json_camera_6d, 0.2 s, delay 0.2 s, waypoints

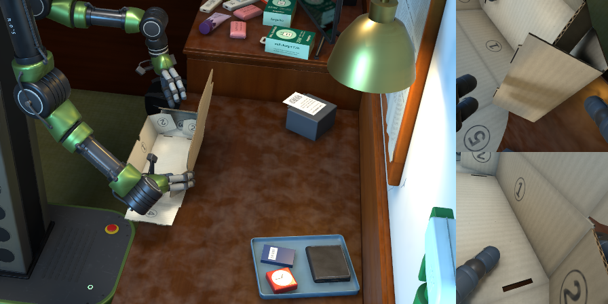R -134 70 1909, 59 -15 79, 80 5 -59, 60, tips 0 -39 145, 12 38 146, -12 38 147. L -158 -157 2064, 34 94 -1, -28 11 95, 100, tips 0 59 146, 12 -58 146, -12 -58 146. Base. Camera 1955, 4 -79 -61
{"right": {"position": [-0.134, 0.070, 1.909], "rotation": [-0.051, -0.988, -0.146, 0.805, 0.046, -0.592], "gripper": 0.060, "thumb": [0.000, -0.039, 0.145], "index": [0.012, 0.038, 0.146], "middle": [-0.012, 0.038, 0.147]}, "left": {"position": [-0.158, -0.157, 2.064], "rotation": [-0.896, 0.324, -0.305, -0.284, 0.110, 0.952], "gripper": 0.100, "thumb": [0.000, 0.059, 0.146], "index": [0.012, -0.058, 0.146], "middle": [-0.012, -0.058, 0.146]}, "base": [0.000, 0.000, 0.000]}

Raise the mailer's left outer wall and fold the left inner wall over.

{"right": {"position": [-0.135, 0.080, 1.913], "rotation": [-0.064, -0.992, -0.105, 0.800, 0.012, -0.600], "gripper": 0.063, "thumb": [0.000, -0.044, 0.146], "index": [0.012, 0.033, 0.146], "middle": [-0.012, 0.038, 0.147]}, "left": {"position": [-0.156, -0.155, 2.063], "rotation": [-0.900, 0.315, -0.301, -0.282, 0.104, 0.954], "gripper": 0.101, "thumb": [0.000, 0.058, 0.146], "index": [0.012, -0.059, 0.147], "middle": [-0.012, -0.058, 0.146]}, "base": [0.001, 0.000, 0.000]}
